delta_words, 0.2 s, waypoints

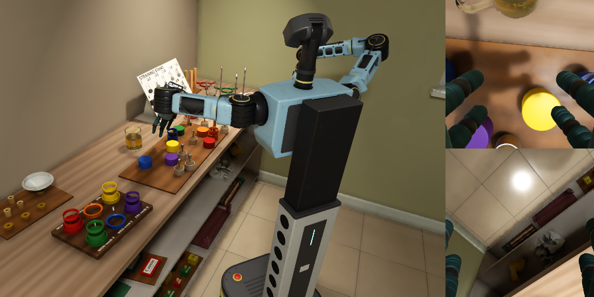R 401 643 1584, 0 100 0, -90 0 -43, 112, tips 19 -66 131, 19 66 131, -19 66 131, -19 -66 131. L -249 795 1474, -30 95 8, 30 1 95, 62, tips 18 39 131, 19 -39 131, -19 -39 131, -19 39 131. Base. Camera 927, 3 51 86, 100 -6 0

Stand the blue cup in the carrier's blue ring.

R right 0 tipaway 0 L right 29 down 9 away 68 tipaway 1 cw 1 open 1t500501500i500499500m500499500r500501500 B500500500
